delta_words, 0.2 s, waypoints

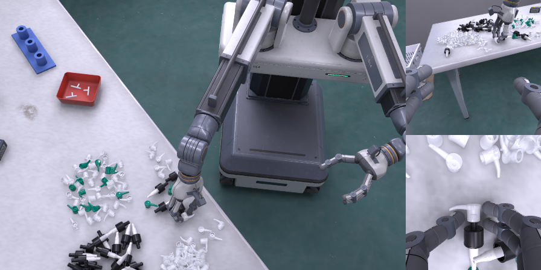R 3 1187 497, -7 95 -31, -83 -23 -50, 21, tips 0 -19 145, 12 19 146, -12 19 147. L 424 1067 548, -87 29 -39, -35 18 92, 101, tips 0 60 145, 12 -58 146, -12 -58 146. Camera 1208, 4 84 54, 100 -5 0

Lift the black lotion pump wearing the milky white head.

R down 1 close 8t500504500i500495500m500495500 L right 0 close 1t500500500i500500500m500500500
